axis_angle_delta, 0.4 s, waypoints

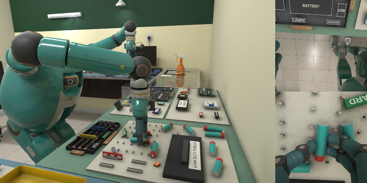R 603 -298 25, -1 6 -100, -20 98 6, 13, tips 0 -15 145, 12 17 146, -12 13 146. L 367 313 203, 0 0 -100, 0 -100 0, 126, tips 0 75 145, 12 -74 147, -12 -74 147. Base. Camera 767 -859 327, -29 93 -24, 96 29 -2

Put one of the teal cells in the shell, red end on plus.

right position: 0.0 0.0 1.5; gripper: 0.0; thumb: 0.0 1.1 -0.4; index: 0.0 -1.0 -0.3; middle: 0.0 -0.9 -0.4
